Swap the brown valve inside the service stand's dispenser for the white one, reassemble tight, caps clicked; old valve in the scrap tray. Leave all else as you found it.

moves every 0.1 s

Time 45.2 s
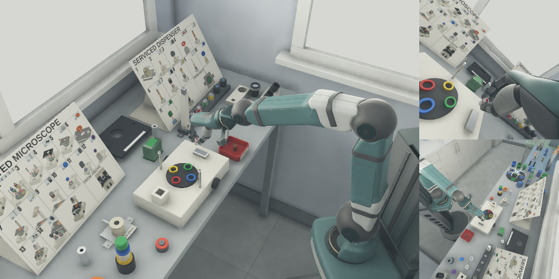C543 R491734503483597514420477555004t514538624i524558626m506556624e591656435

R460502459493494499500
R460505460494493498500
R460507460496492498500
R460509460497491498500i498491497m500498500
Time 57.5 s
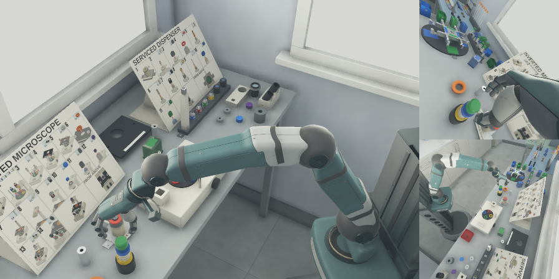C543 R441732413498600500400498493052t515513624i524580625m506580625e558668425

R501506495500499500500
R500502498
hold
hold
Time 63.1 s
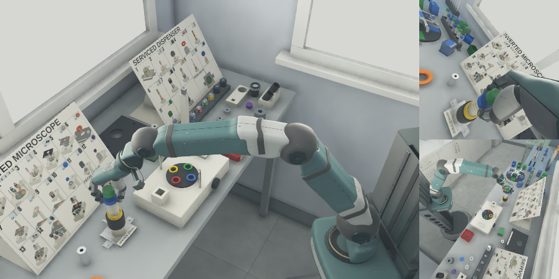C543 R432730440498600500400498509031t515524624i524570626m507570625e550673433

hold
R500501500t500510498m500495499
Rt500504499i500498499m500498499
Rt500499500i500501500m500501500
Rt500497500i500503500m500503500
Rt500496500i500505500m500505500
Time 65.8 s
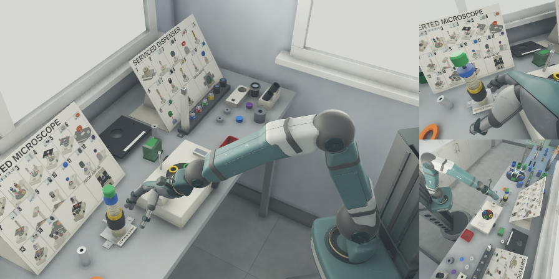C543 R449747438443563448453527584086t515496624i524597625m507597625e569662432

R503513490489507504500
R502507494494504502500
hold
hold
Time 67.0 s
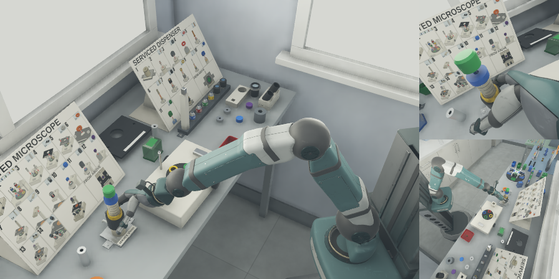C543 R434750435437555446457533584092t515496624i525600625m509606624e557668432

R531503496500500500500
R534503494i498494501m497487501
R529501490i497490502m497486501
R513497504500502499500i497487503m499490500
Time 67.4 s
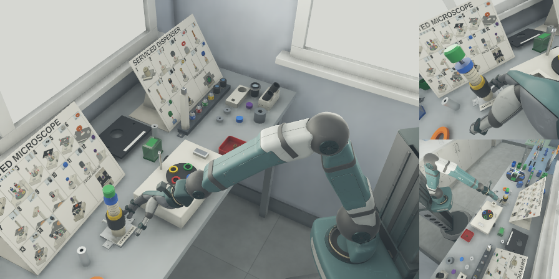C543 R447750434437555446457533584086t515497624i524600624m506595625e566663431

R494493523500504499500i498489502m500499500
R466494521i500497501m501503500
R449499505500500500500i501502500
R468506485500497500500i501504500m500503500
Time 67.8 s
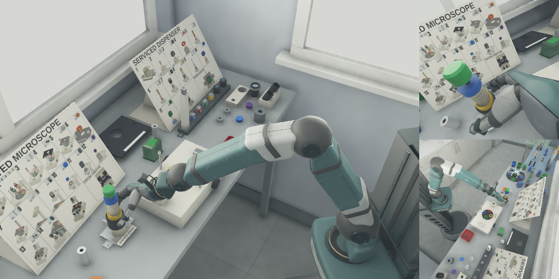C543 R432749439436556447459534585084t515496624i524595626m507596625e558668433

R501508475500496501500
R524504484
R531503496m499495501
R533503493i499495501m498489502
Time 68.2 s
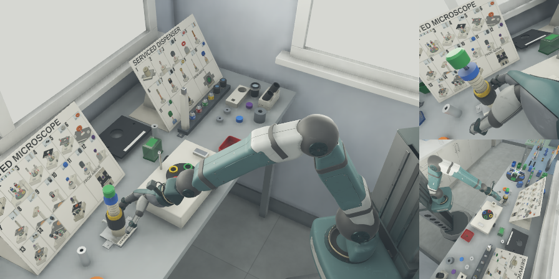C543 R441750436436555446457532584093t515496624i526606623m507604625e561666432

R529501489i498491502m498488502
R513497505499502499500i498487503m499490501
R494493523500504499500i499488502m500498500
R467494520500503499500i500497500m501502499
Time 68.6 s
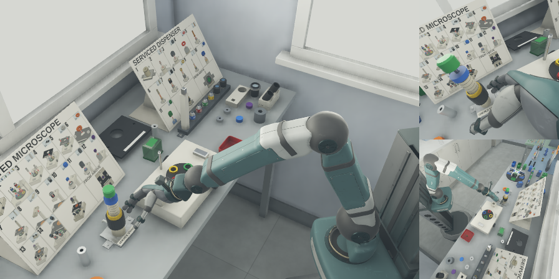C543 R443748440435555448460533585082t515496624i523593626m506594626e566664432

R449498504500500499500i500502499m501504499
R468506485500497500500i500504500
R501509475500496501500m500501500
R524504484i500501500
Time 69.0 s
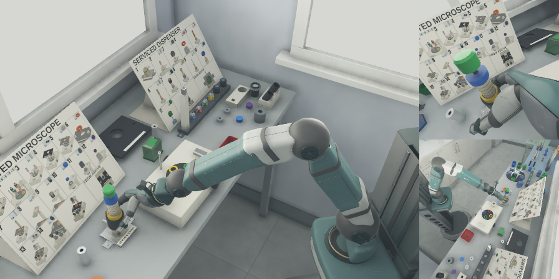C543 R434750435437555446457533584091t515496624i524600625m509606624e557668432

R532503496
R534502493m497488502
R529501489i498491502m498487502
R512497505499502499500i499487503m499491501
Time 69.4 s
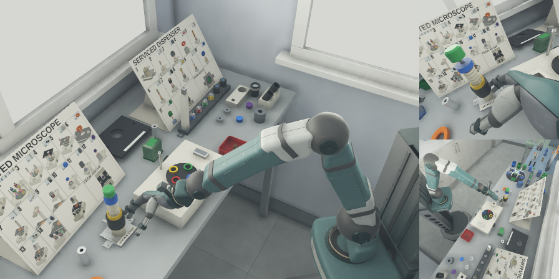C543 R447750434436555446457533584086t515497624i523600625m506595626e566663431

R494493524500505499500i500489502m500499500
R467494521500503499500i500497501m500503500
R449498504500500499500i500502500
R467506485500497500500
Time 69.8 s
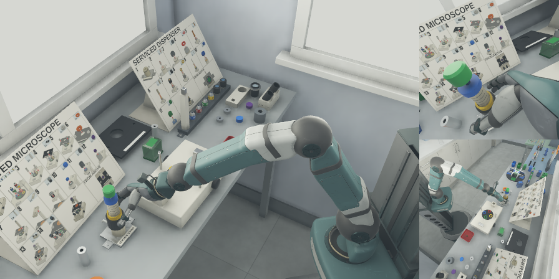C543 R432749439436556447460534585085t515496624i524595626m506597626e558668433

R501508475500496501500i500502499
R524504484
R532503496i500501500
R534503493m498488501
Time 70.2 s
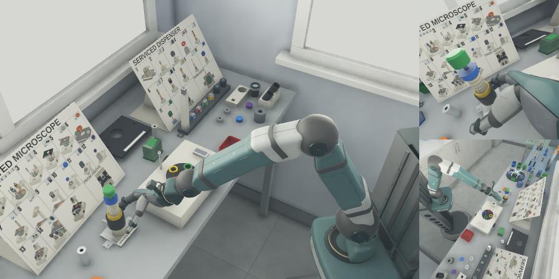C543 R439750436436555446457533584094t515496624i526605623m508606625e561666432

R529501489i498490503m498487501
R512497505500502499500i498487503m499490500
R494493524500504499500i499488502m500499500
R467494520i500497500m500503500
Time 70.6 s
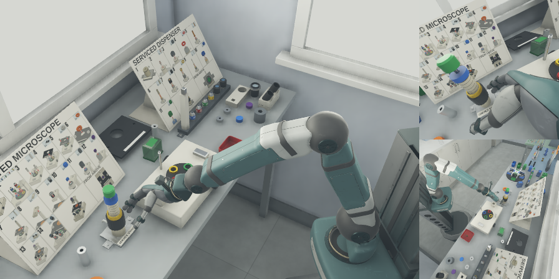C543 R443748440435555448460533586082t515497624i523593626m506594625e566663432

R449499504i501502500
R468506486500497500500i501504500
R501508475500496500500
R524504483
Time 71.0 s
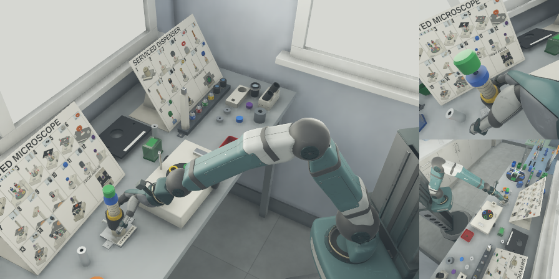C543 R433750435437555446457533584088t515496624i524597626m507602625e557668432

R532503496
R534503493i498495501m498488501
R529501489i497490502m499487501
R513497504500502499500i497487503m500491501
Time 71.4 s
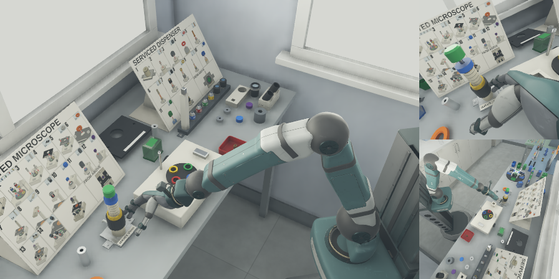C543 R447750434437555446457533584086t515497624i524600625m506595625e566663431

R494493524500504500500i499488502m500499500
R466494521i500497500m500503500
R449499505i501502500
R468506485500497499500
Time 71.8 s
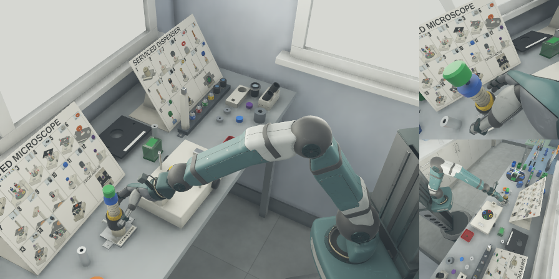C543 R432749439436556447459534585085t515496624i524595626m506597625e558668433

R501508475500496500500i501503500
R524504483
R532503496
R534503493i498495501m497488502
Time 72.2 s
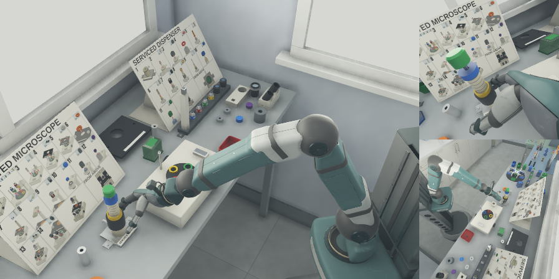C543 R441750436436555446457532584093t515496624i526606623m507604624e561666432

R529501489i497490502m498487501
R513497504499502499500i497487503m499490501
R494492524500505499500i499488502m500499500
R466494521500503499500i500497500m501503500
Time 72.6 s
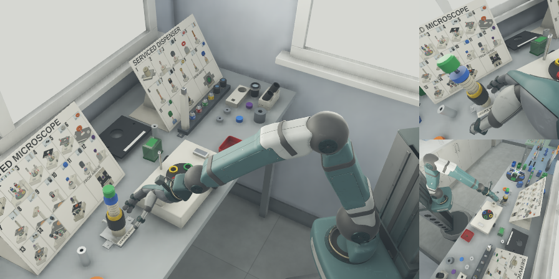C543 R443748440435555448460533586082t515497624i523593626m506594626e566663432

R449499505500500500500i501502500
R468506485500497500500i501504500
R502508475500496500500m500501500
R524504483
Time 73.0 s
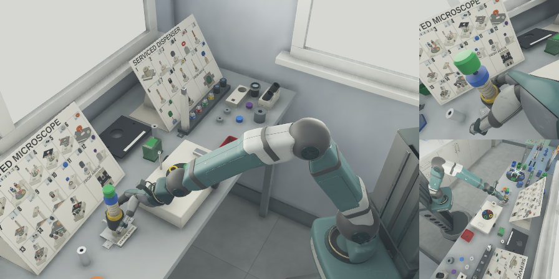C543 R435750435437555446457533584091t515496624i525600625m509606624e557668432

R531504496
R533503493m497488501
R529501489i497491502m497487501
R513497504500502499500i497487503m499490501
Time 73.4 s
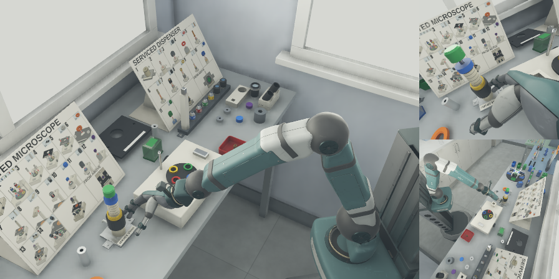C543 R447750434437555446457533584086t515497624i524600625m506595625e566663431

R494493523500504500500i499488502m500499500
R467494521i500497500m501503500
R449499505i501502500
R468506485500497499500i501504499
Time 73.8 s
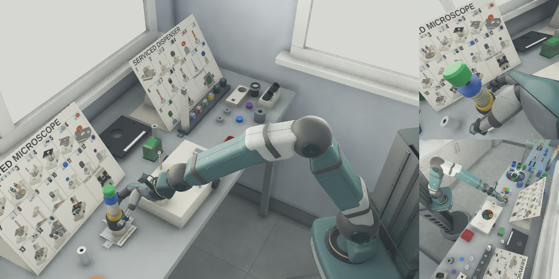C543 R432749439436556447459534585085t515496624i524595626m506597625e558668433

R501508475500496500500
R524504483
R532503496i500501500
R536503495m497488501
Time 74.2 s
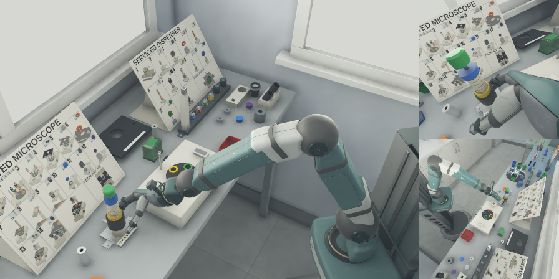C543 R442750436436555446457532584093t515496624i526606623m507603624e561666432

R533502489i497490503m498487502
R519502489499499499500i497488503m499492501
R507501495i499491502m500499500
Ri500499500m500503500
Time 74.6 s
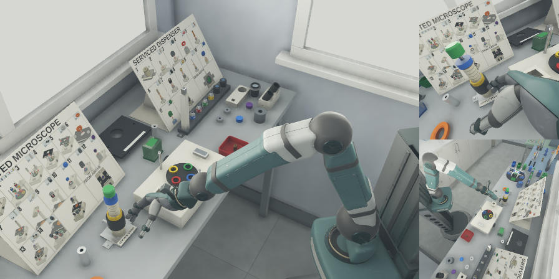C543 R449750433437555445457533584083t515496624i523594626m506594625e567663431

Ri501502500
R500500500500500500500i501503499
hold
R497500509500502500500
R491500524500504500500i500501500
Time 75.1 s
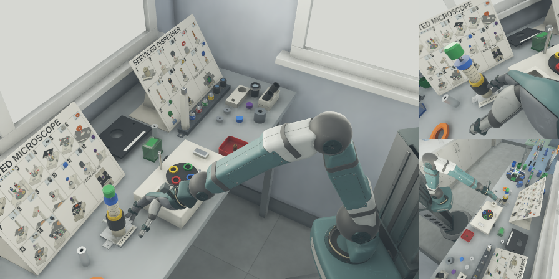C543 R448750433437555446457533584085t515496624i524597625m506597626e567663431

R475500526500504500500
R451500513500501500500
R454501495500498500500
R485501478500496500500
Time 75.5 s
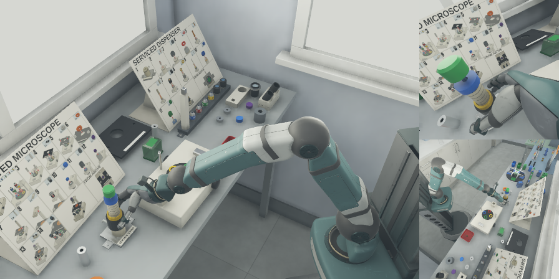C543 R432751439436556447459534585086t515496624i524598625m506597626e555669433

R515498477500496501500
R529498492500499501500
R533500497m499489501
R533500490500499499500i498492502m499485501
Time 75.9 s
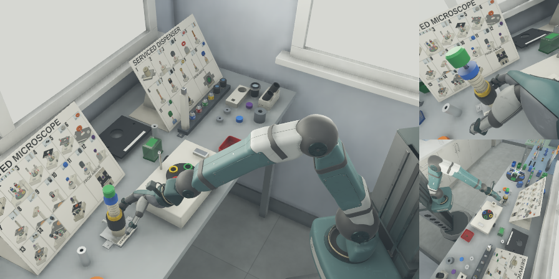C543 R441750435436555446457533584095t515496624i525607623m506605625e562665432

R521500496500500499500i498487503m500487500
R504501516500504500500i499485503m500494500
R480501525499505500500i500490502m500501500
R453500514500502499500i501500500m500504500
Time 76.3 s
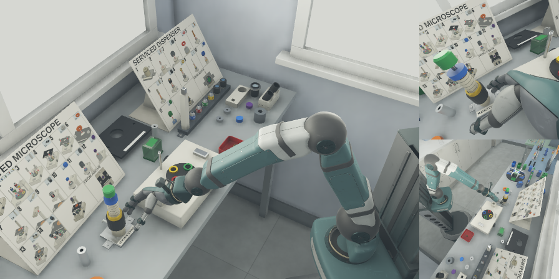C543 R443750440435555448460533585082t515496624i523593626m506594625e563665433

R456500495500498499500i500504500m500504500
R486501478500496500500
R515498478500496501500
R528498492500499501500
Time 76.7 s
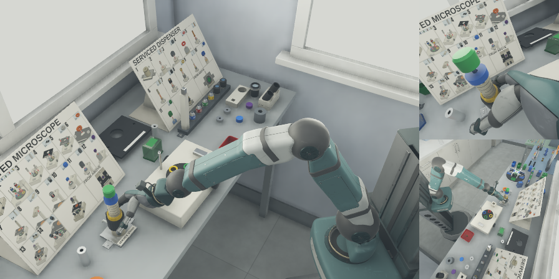C543 R433750435437556446457534584089t515496624i524597626m507603625e557668432

R533500495i500497500m499490501
R534500489500499499500i499491502m499486502
R521501497500500499500i499487503m499487501
R502501518500504500500i499486503m500495501
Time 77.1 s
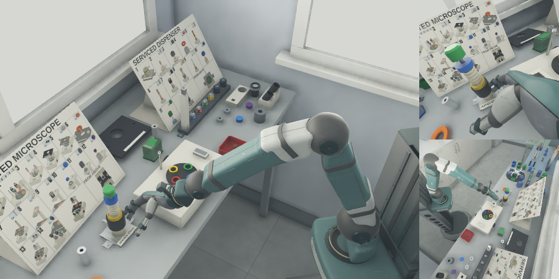C543 R447750434437556446457533584086t515497624i524600625m506595625e566663431

R481501526500505500500i500491501m500501500
R462500516500502500500i500501500m500504500
R462500501500499500500
R479500490500498500500i500504500
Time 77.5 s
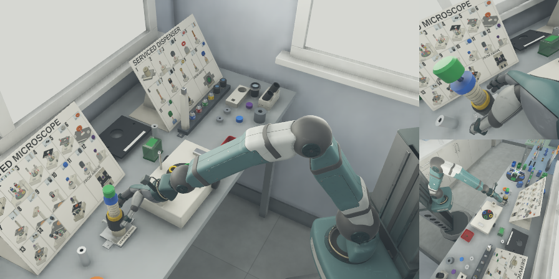C543 R434751441435556448460533585084t515496624i524595626m506597625e557668434

R497499484500497500500
R507500480500497500500i500501500
R509500482500497500500
R509500484500497500500
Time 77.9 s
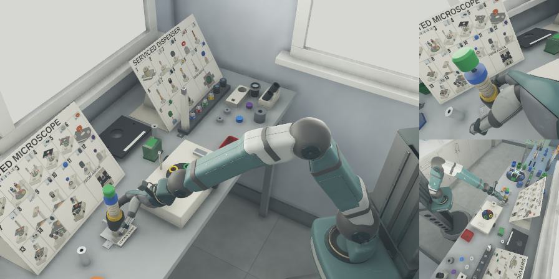C543 R434750435437555446457533584091t515496624i524599625m508605624e557668432

R510501487m498489501
R511501492i499491502m498483502
R512501495499500499500i498487503m497478503
R512501495i498483504m497475503
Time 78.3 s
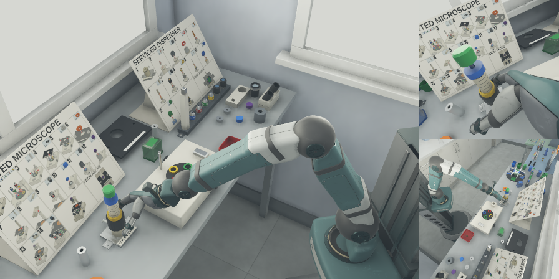C543 R438750434437556445456532584096t515497624i526609622m508612623e560666432

R509501494499500499500i497481504m497472502
Ri497479504m498472501
Ri498478503m499474500
R499501487i499478503m500475500
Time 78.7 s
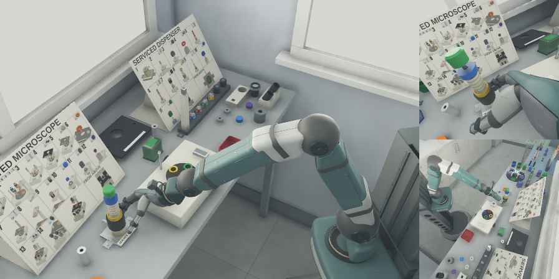C543 R440750436437556446457532584091t515497624i523603624m505602624e561666432

R499501486499499500500i499479503m500476500
Ri500479503m501477500
Rm501479499
R498501482
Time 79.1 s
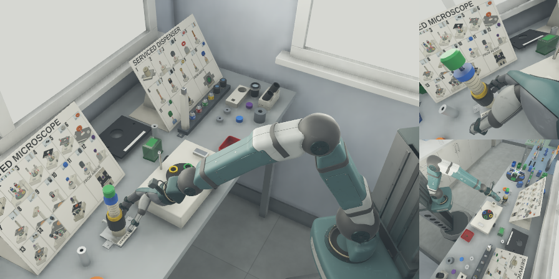C543 R441750438437556447458533585085t515496624i523597625m504595625e562665432

R501500483i500482502m502482499
R505500484
R510500485m502488499
R511500490499499500500i501486502m502497500
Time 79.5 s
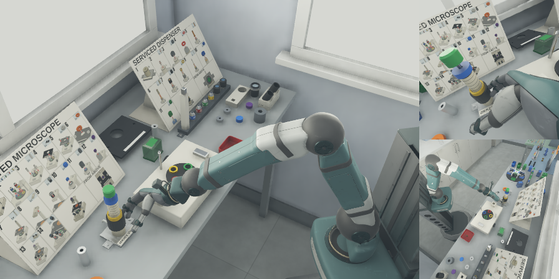C543 R443750437437556447458533585076t515496624i522595626m506580625e564664432

R505500506499502500500m500514501
R491500516500503500500i502491501m500517501
R469501513500502500500i501507499m499515500
R459501503500500500500i501514498
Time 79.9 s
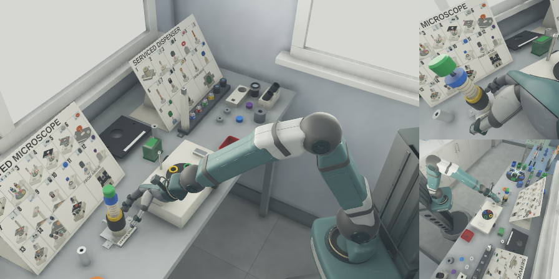C543 R440750442435556448461533586077t515496624i524583627m507594626e561666434

R472501491500498500500i500513498m500503500
R492499483500497501500i500508499
R505498479500497501500
R509500480500497500500
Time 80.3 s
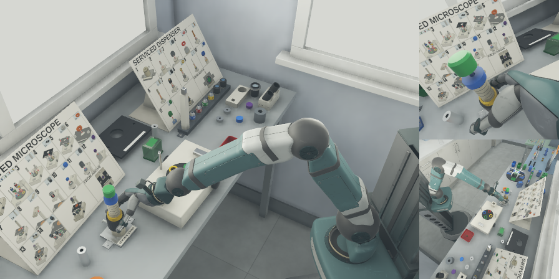C543 R433750437436556446458533584085t515496624i524596626m506598625e556669432

R509500483500497500500
R509501486m498491501
R511501491i498493501m497485501
R512501494i497488503m497480502
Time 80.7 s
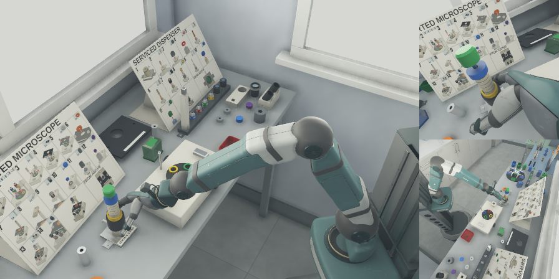C543 R436750433437555445455532583096t515496624i526608622m509613623e559667432

R513501496i496484503m496476502
R513501497i496481504m495472502
R512501496499501498500i495478505m495469502
Ri495475505m495466502
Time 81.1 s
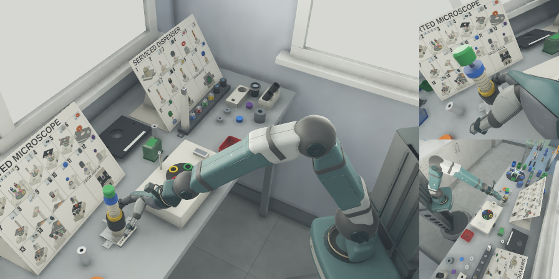C543 R438750434437555445455532584096t515497624i527610621m509613622e560666432

R508501495i495472505m495463501
Ri495470505m496461500
R508501493i495469505m496459499
R511501494i494468504m496458498
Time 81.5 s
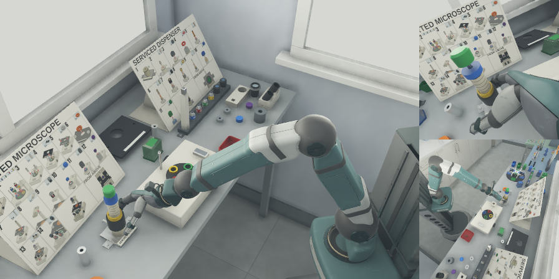C543 R438750435437555446455531584096t515497624i526606623m507609624e561666432

R516501495498501498500i494467503m497458497
R522501494i494467503m498458496
R522500493498501499500i495467502m500462495
R509501503498503499500m501491499
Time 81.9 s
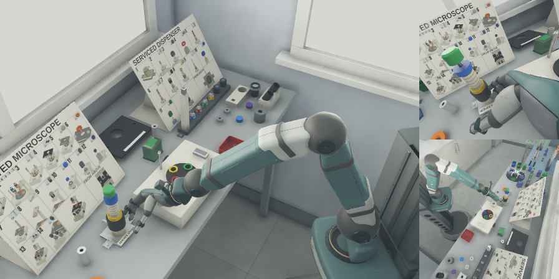C543 R446750436436556447457532584068t515497624i519591626m504569621e565664432

R494502517499504499500i501480499m501522504
R473501517i503511500m502529505
R459500508i504523500m502523502
R463498493500498501500i505531501
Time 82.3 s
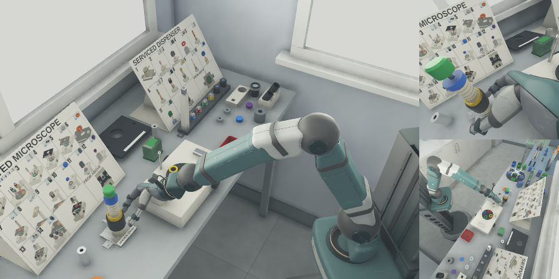C543 R441751442435556449461534586068t515496624i518569625m506590626e559667434

R481504481500497500500i505521498
R503497479500497501500i502507499
R510499479500497501500
R509501483500497500500
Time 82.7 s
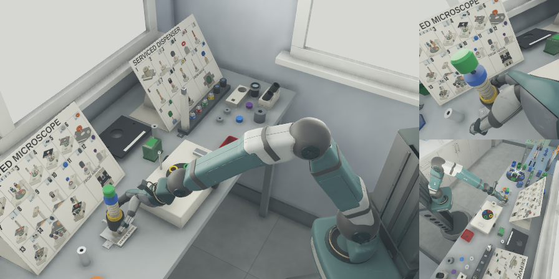C543 R434750435437555446457533584090t515496624i524599625m508604624e557668432

R509501485i499498500m498492501
R509502489m497487502
R511502494i497490502m497482502
R513502495i497486503m496478502
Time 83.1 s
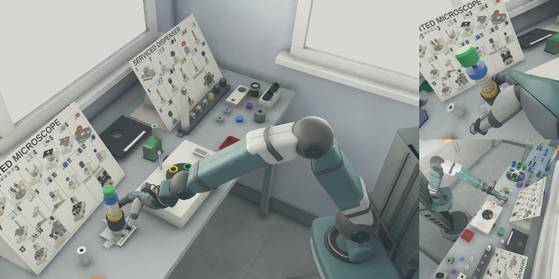C543 R436750433437555445455532583096t515497624i526608622m510613623e559667432

R514501496i496483504m495474502
R512501497i495480505m494470502
Ri495477505m494467502
Ri494474505m494464501
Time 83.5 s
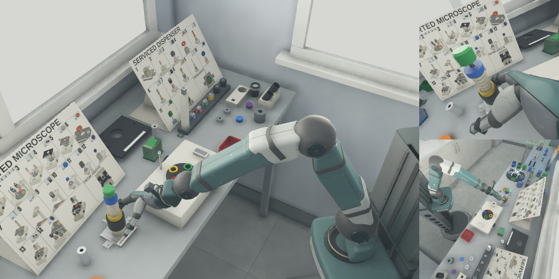C543 R438750434437555445455531584096t515497624i526609622m509613623e560666432

Ri494472505m495462501
R509502494i494470505m496460500
R512502495498501498500i495469504m496459499
R517502496i495468504m497457498
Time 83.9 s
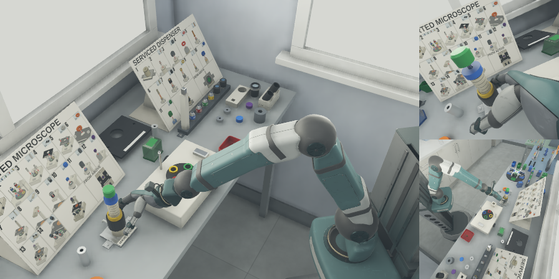C543 R438750435437555446455531584095t515497624i526605624m507608624e561666432

R523501495498502498500i494467503m497457496
R523500494i494467502m500461495
R509501503498503499500i497472501m501485497
R494502518499504499500i500479500m502520504
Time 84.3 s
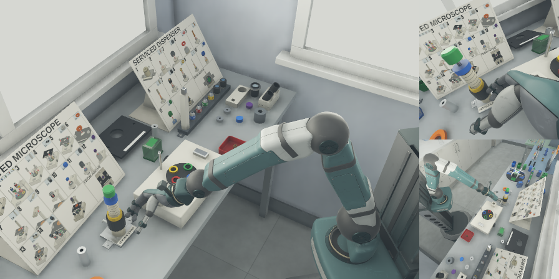C543 R446750437436555447458532585060t515496624i519576627m504567621e565664432

R473501517i503509500m502529505
R460500507i504522500m502524503
R463498492500498501500i505532500m501512500
R482504482500497499500i505521498
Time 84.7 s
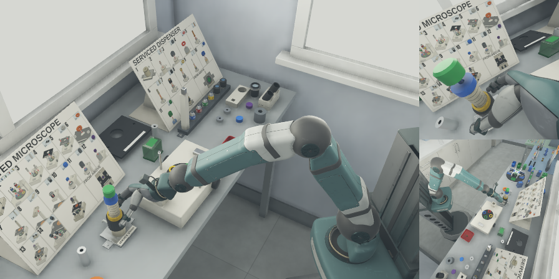C543 R433751440436556448460533585082t515496624i522591627m506596626e556669434

R503497480500497501500i502507499
R510499479500497501500i501501500
R509501482500497500500i500498500
R509501485m499492501
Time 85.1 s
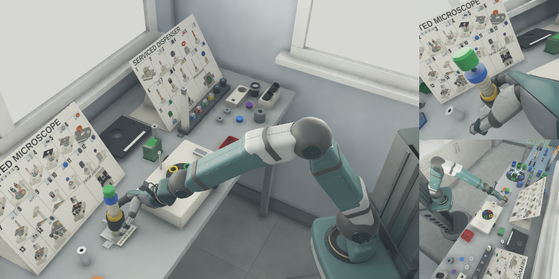C543 R435750434437555445456533584094t515496624i525602624m508608624e558668432

R509502489i499494501m498487502
R511502494i498490502m497481502
R513501495i496486504m496477503
R514501497i495483504m495474502
